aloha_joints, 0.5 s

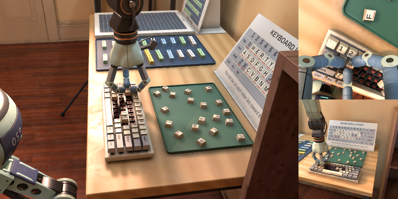R joints -14 18 128 -7 24 107, 337 88 33, 0 -1 -100, 5 -100 1, 15, tips 0 -15 131, 14 7 132, -14 7 132. Torso joints 211. Base. Camera 325 -637 480, 8 83 -55, 100 -9 1
[-0.239, 0.319, 2.239, -0.120, 0.413, 1.863, 0.11, 0.000, -0.015, 0.131, 0.014, 0.007, 0.132, -0.014, 0.007, 0.132, 0.211, 0.000, 0.000, 0.000]

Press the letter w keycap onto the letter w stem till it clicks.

[-0.240, 0.307, 2.238, -0.117, 0.425, 1.860, 0.18, 0.000, -0.022, 0.133, 0.018, 0.010, 0.132, -0.018, 0.010, 0.132, 0.211, 0.000, 0.000, 0.000]
